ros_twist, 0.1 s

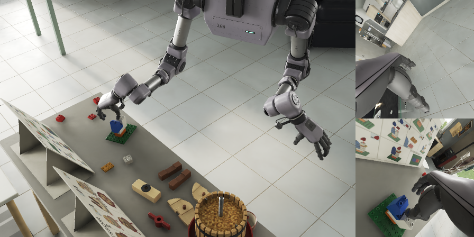R 397 -452 109, -15 -5 -99, 37 -93 -1, 48, tips 15 15 125, 23 78 125, 5 79 125, -11 41 66, -27 37 60. L 203 379 111, -18 7 -98, -23 -97 -3, 96, tips 15 12 123, 26 -105 124, 5 -106 125, -16 -106 122, -40 -102 103. Base. Camera 1364 515 1212, -64 -41 -65, -50 87 -5

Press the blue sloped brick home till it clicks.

right_twist: {linear: {x: 0.070, y: -0.003, z: 0.037}, angular: {x: 0.00, y: 0.00, z: 0.00}}
right_gripper: {position: 0.050}
right_thumb: {thumb_x: 0.000, thumb_y: 0.000, thumb_z: 0.000}
right_index: {index_x: 0.000, index_y: 0.000, index_z: 0.000}
right_middle: {middle_x: 0.000, middle_y: 0.000, middle_z: 0.000}
right_ring: {ring_x: 0.000, ring_y: 0.000, ring_z: 0.000}
right_little: {little_x: 0.000, little_y: 0.000, little_z: 0.000}
left_twist: {linear: {x: 0.000, y: 0.000, z: 0.000}, angular: {x: 0.00, y: 0.00, z: 0.00}}
left_gripper: {position: 0.096}
left_thumb: {thumb_x: 0.000, thumb_y: 0.000, thumb_z: 0.000}
left_index: {index_x: 0.000, index_y: 0.000, index_z: 0.000}
left_middle: {middle_x: 0.000, middle_y: 0.000, middle_z: 0.000}
left_ring: {ring_x: 0.000, ring_y: 0.000, ring_z: 0.000}
left_little: {little_x: 0.000, little_y: 0.000, little_z: 0.000}
cmd_vel: {linear: {x: 0.000, y: 0.000}, angular: {z: 0.00}}
